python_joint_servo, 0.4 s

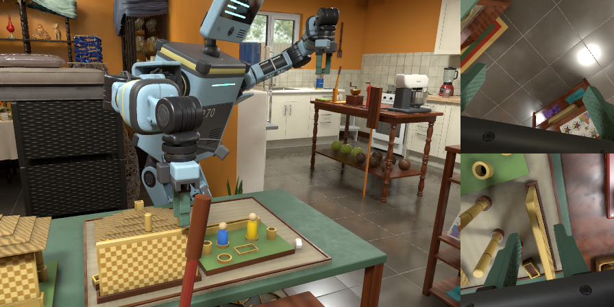R joints 115 70 -98 53 -86 86 -71, 479 -673 166, 1 -1 -100, 81 -59 1, 37. L joints 140 42 -84 89 -67 115 -127, 468 252 448, 0 0 -100, 0 100 0, 110. Torso joints 449. Base. Camera 907 -1187 467, -50 83 -25, 85 52 2
right.servo_j([2.005, 1.217, -1.718, 0.925, -1.503, 1.504, -1.234])
right.gripper.move(0.037)
left.servo_j([2.446, 0.740, -1.464, 1.560, -1.176, 2.001, -2.214])
left.gripper.move(0.110)
torso.move(0.449)
base.move(0.000, 0.000, 0.000)

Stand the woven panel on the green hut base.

right.servo_j([1.932, 1.256, -1.712, 0.828, -1.472, 1.448, -1.369])
